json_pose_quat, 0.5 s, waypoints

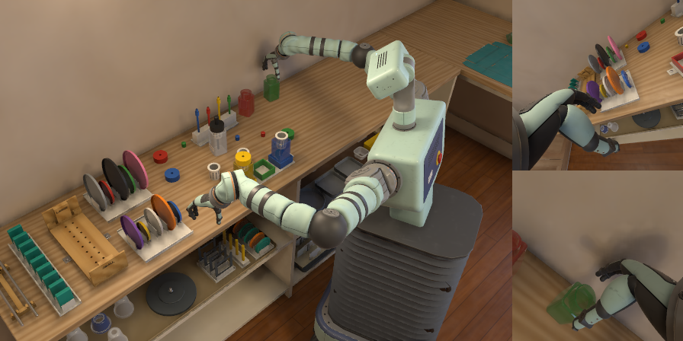R 709 -419 130, 0 0 -100, 89 -45 0, 76, tips 13 -5 105, 20 84 105, 6 83 106. L 485 464 201, 0 0 -100, -99 -14 0, 60, tips 13 -3 104, 20 -75 105, 6 -76 105. Base. Camera -126 1331 1361, 34 -65 -68, -89 -46 0
{"right": {"position": [0.709, -0.419, 0.130], "rotation": [0.001, 0.852, 0.524, 0.000], "gripper": 0.076, "thumb": [0.013, -0.005, 0.105], "index": [0.020, 0.084, 0.105], "middle": [0.006, 0.083, 0.106]}, "left": {"position": [0.485, 0.464, 0.201], "rotation": [0.001, 0.754, -0.657, 0.000], "gripper": 0.060, "thumb": [0.013, -0.003, 0.104], "index": [0.020, -0.075, 0.105], "middle": [0.006, -0.076, 0.105]}, "base": [0.000, 0.000, 0.000]}

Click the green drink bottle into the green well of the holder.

{"right": {"position": [0.709, -0.420, 0.082], "rotation": [0.001, 0.854, 0.520, -0.001], "gripper": 0.075, "thumb": [0.013, -0.004, 0.105], "index": [0.020, 0.082, 0.105], "middle": [0.006, 0.082, 0.106]}, "left": {"thumb": [0.013, -0.002, 0.105]}}
